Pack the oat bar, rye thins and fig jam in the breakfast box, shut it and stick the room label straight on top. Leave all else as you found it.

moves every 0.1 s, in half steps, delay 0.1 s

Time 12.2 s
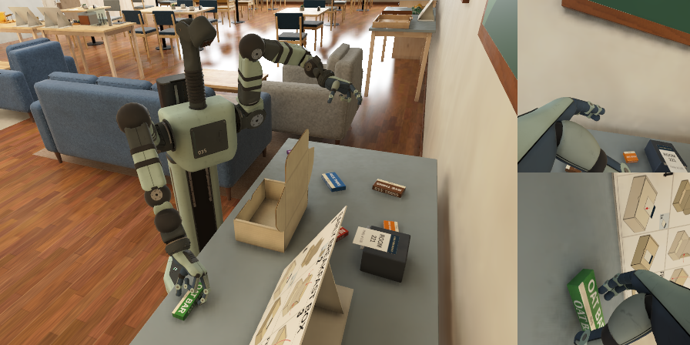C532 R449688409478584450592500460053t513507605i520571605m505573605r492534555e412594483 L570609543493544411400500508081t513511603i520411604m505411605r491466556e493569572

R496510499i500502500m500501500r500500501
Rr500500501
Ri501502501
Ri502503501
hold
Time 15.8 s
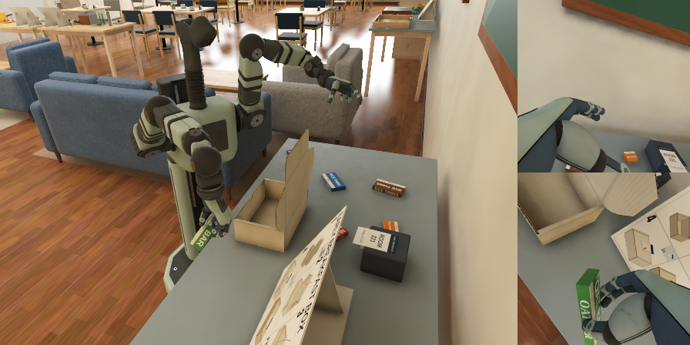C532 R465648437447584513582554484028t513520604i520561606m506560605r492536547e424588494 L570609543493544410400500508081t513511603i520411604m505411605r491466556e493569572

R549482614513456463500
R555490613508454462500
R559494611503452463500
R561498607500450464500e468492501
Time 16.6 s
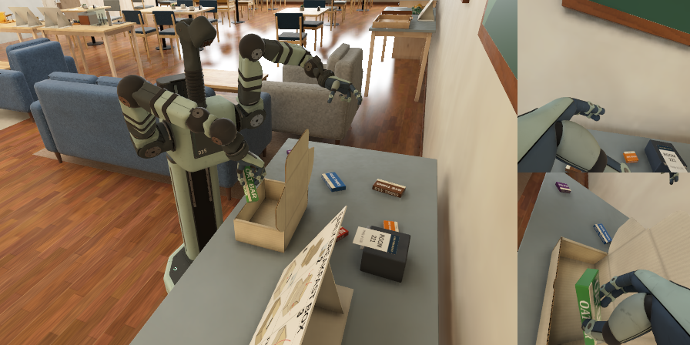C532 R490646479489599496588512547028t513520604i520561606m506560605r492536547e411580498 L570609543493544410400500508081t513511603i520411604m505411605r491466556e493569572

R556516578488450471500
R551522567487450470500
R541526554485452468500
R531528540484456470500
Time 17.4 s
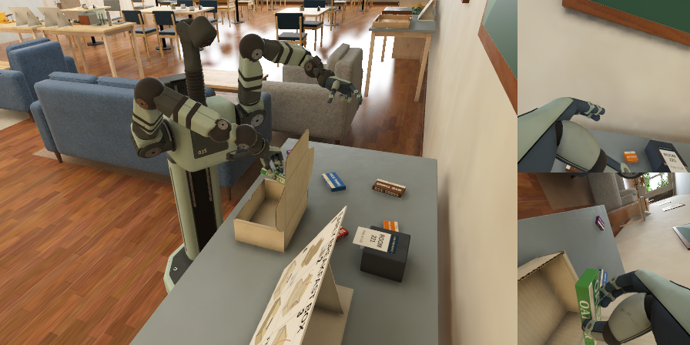C532 R510655502536592484541500591028t514520604i520561606m506559605r492536547e422583499 L570609543493544410400500508081t513511603i520411604m505411605r491466556e493569572

hold
R497498501
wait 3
R496500499
hold
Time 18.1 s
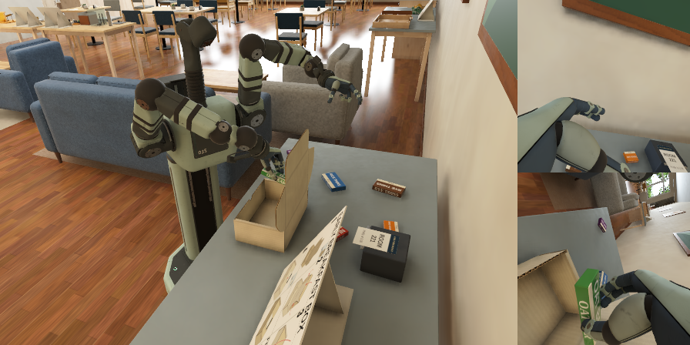C532 R511655502537591484539500592028t514519604i520561606m506559605r492536547e422583499 L570609543493544410400500508081t513511603i520411604m505411605r491466556e493569572

hold
hold
R498508499
R500522500
R500542500
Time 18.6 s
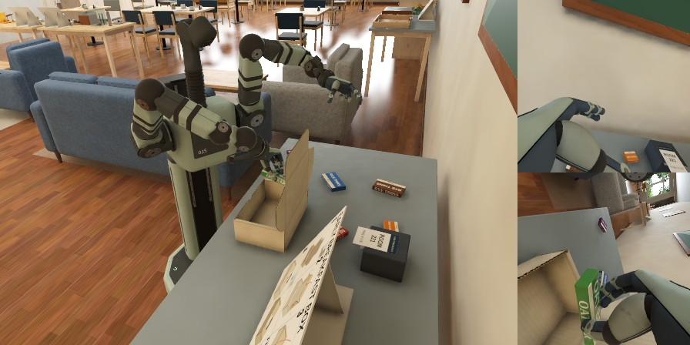C532 R511657502537591484540500592028t514519604i520561606m506559605r492536547e423584499 L570609543493544410400500508081t513511603i520411604m505411605r491466556e493569572

R501558498
R501570498
R501572498e527534477
R503568499e526536479
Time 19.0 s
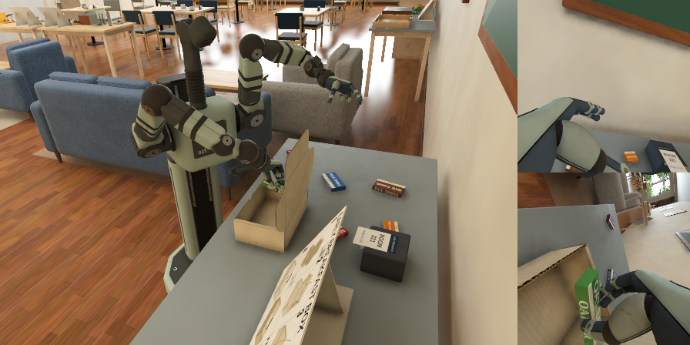C532 R511670501537591484539500592028t514519604i520561606m506559605r492536547e428589495 L570609543493544410400500508081t513511603i520411604m505411605r491466556e493569572

R503564499
R500554500
R497542501
R497530501
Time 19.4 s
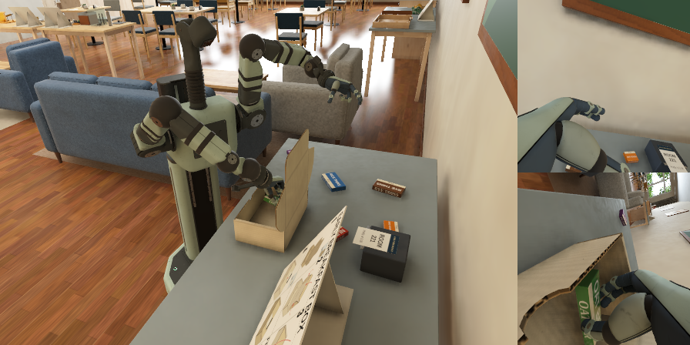C532 R512683501537591484539500592028t514519604i520561606m506559605r492536547e433595493 L570609543493544410400500508081t513511603i520411604m505411605r491466556e493569572

R497520501t501510498i499494499m500498500
R497510501t500503500i500498500m500499500
Rt500500499i500501500m500501500
Rt500499500
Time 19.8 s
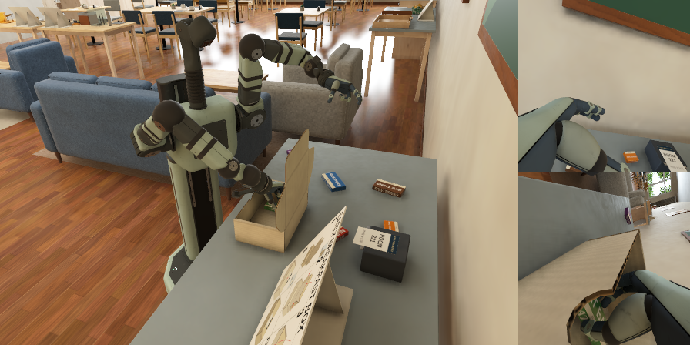C532 R512686501538591484539500592029t514518605i520561606m506559604r492536547e434597492 L570608543493544410400500508081t513511603i520411604m505411605r491466556e493569572

Ri500501500m500502501
Ri500501500m500503501
Rt500498500i500503500m501505501
Rt500494500i500506500m501509501r500499502
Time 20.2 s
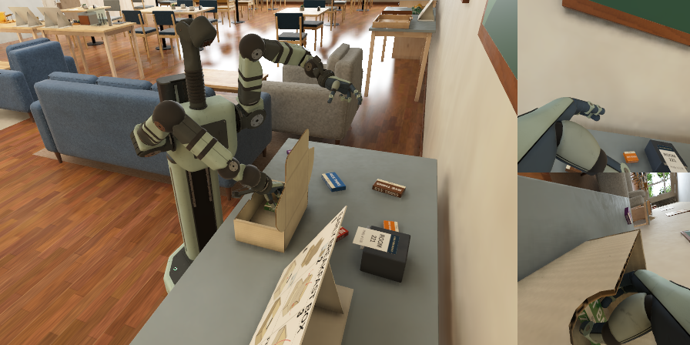C532 R512687501538591484539500592032t514516605i520562606m505560604r492536547e434597492 L570609543493544410400500508081t513511603i520411604m505411605r491466556e493569572

Rt499494500m500508501r500498505
Rt499497500m499504501r500498505
Ri500500499m499501500r500499505
Rr500499504
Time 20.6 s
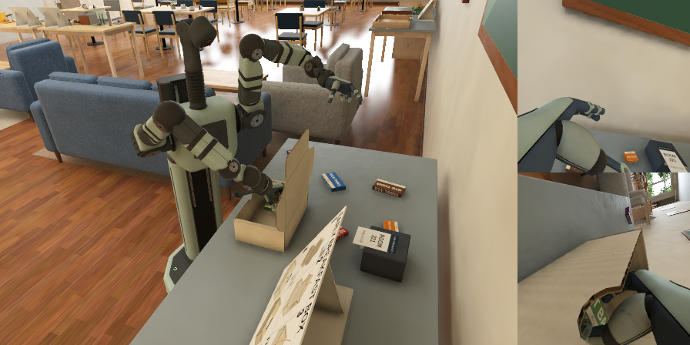C532 R512687501537591484539500592044t513511605i520568606m506568606r492534551e434597492 L570609543493544410400500508081t513511603i520411604m505411605r491466556e493569572

Rm500499500
Rr500500502
R497496501
hold
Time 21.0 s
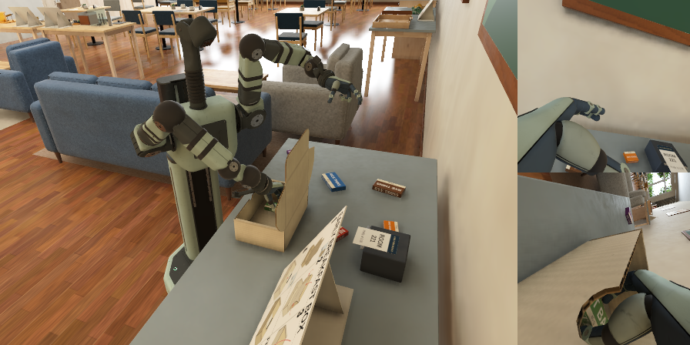C532 R512687501537591484539500592043t513511605i520567605m505567606r492534555e434597492 L570609543493544410400500508081t513511603i520411604m505411605r491466556e493569572

R497494501
hold
hold
hold
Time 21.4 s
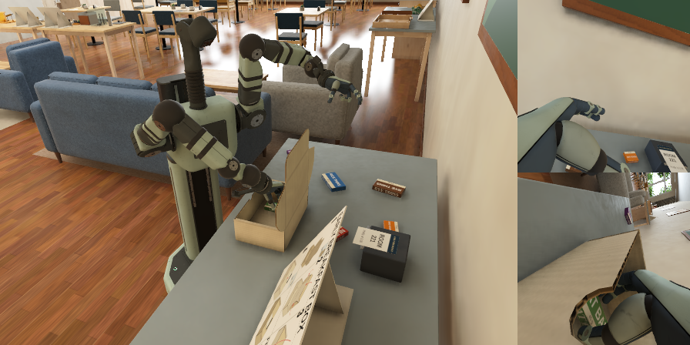C532 R512686501537591484539500592043t513511605i520567605m505567606r492534555e434597492 L570609543493544410400500508081t513511603i520411604m505411605r491466556e493569572

R497488501
R497474501
R496452502
R496430502
R493416503
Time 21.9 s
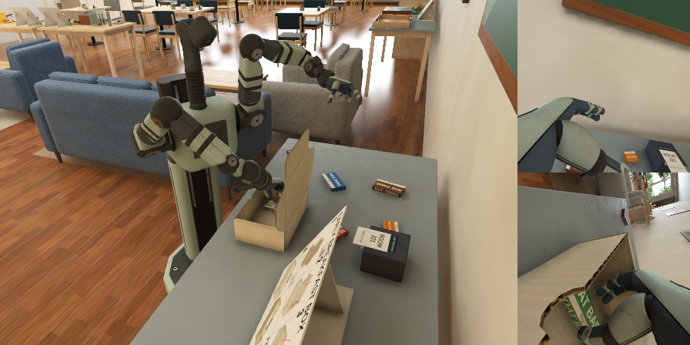C532 R512679501537591484539500592043t513511605i520567605m505567606r492534555e430591494 L570609543493544410400500508081t513511603i520411604m505411605r491466556e493569572

R492416502
R493432503
R496456502
R497478501
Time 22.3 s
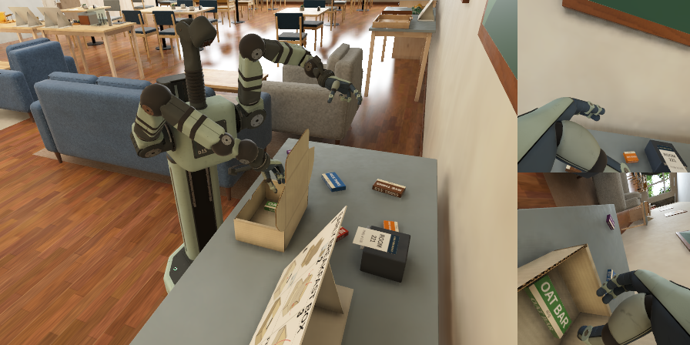C532 R511664501537591484540500592043t513511605i520567605m505567606r492534555e425586497 L570609543493544410400500508081t513511603i520411604m505411605r491466556e493569572

R497492501
hold
hold
hold
R497494501e499498494 L496492502e501494498
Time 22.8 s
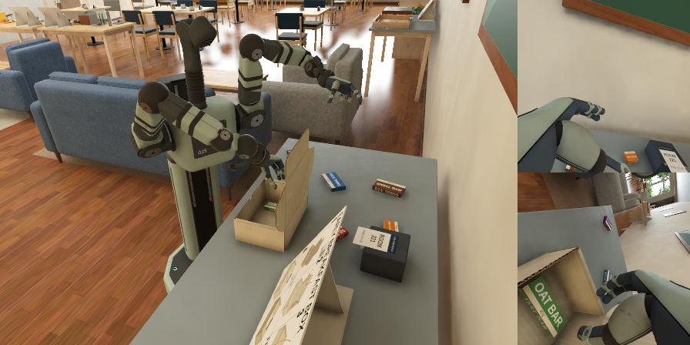C532 R511662501537591484540500592043t513511605i520567605m505567606r492534555e424585498 L570609543493544410400500508081t513511603i520411604m505411605r491466556e493569572

R497484501e499488494 L497482501e501484498
R497472501e502476497 L497472501e501472498
R496462502e503466499 L497462501e502464497
R499452502e500460500 L496452502e499460497
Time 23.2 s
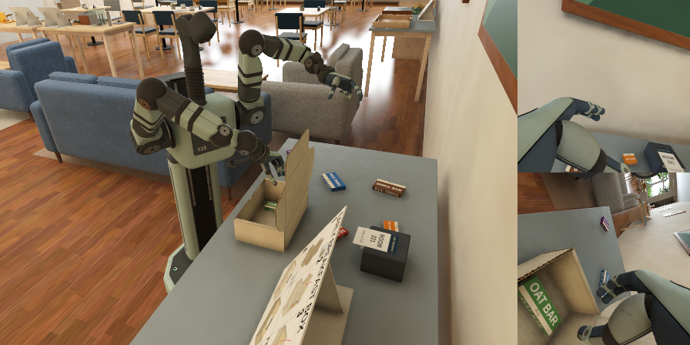C532 R511657501537591484540500592043t513511605i520567605m505567606r492534555e424582497 L570604543493544410400500508081t513511603i520411604m505411605r491466556e492566572

R499448502e500458500 L496446502e498458499
R497450501e500458500 L497448501e498458499
R497456501e501460498 L497454501e501460498
R497458501e501460498 L497456501e501460498
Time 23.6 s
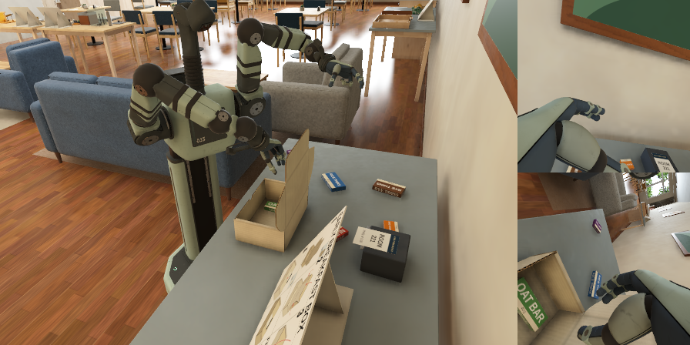C532 R511645501537591484539500592043t513511605i520567605m505567606r492534555e423570498 L570592543493544410400500508081t513511603i520411604m505411605r491466556e492554573

R497460501e502462497 L497460501e503460499
R497460501e501462498 L497460501e503460499
R497458501e501462498 L496458502e501460498
R497458501e501462498 L496458502e502460497
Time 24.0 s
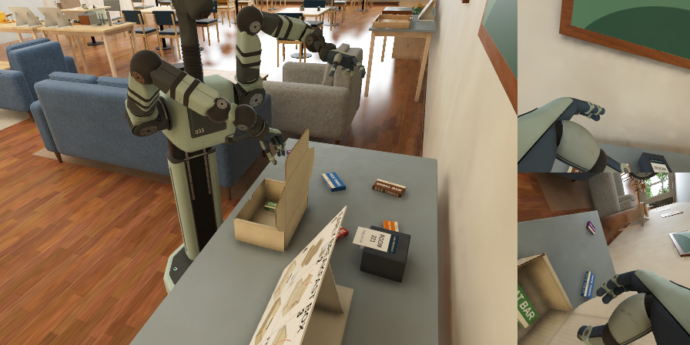C532 R511637501537591484539500592043t513511605i520567605m505567606r492534555e423561498 L570584543493544410400500508081t513511603i520411604m505411605r491466556e492545573

R497458501e501460498 L497458501e502460497
R497458501e503460499 L497458501e502460497
R499458502e503460499 L497458501e501460498
R499458502e501462498 L496458502e503460499
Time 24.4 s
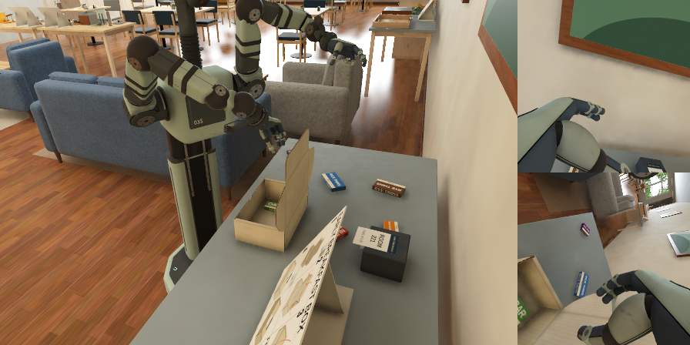C532 R511628501537591484540500592043t513511605i520567605m505567606r492534555e423552498 L570575543493544410400500508081t513511603i520411604m505411605r491466556e492537573

R496458502e501462498 L496458502e501460498
R496458502e501462498 L497458501e502460497
R497460501e502462497 L497458501e502460497
R497460501e502462497 L497458501e502460497
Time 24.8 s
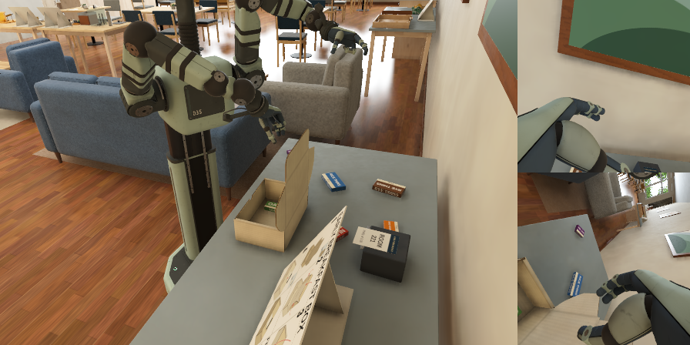C532 R511620501537591484539500592043t513511605i520567605m505567606r492534555e423545498 L570567543493544410400500508081t513511603i520411604m505411605r491466556e492530573

R497462501e504462498 L496462502e504460498
R497472501e505466496 L496472502e507462497
R496484502e505480496 L497484501e507476497
L497494501e504494498
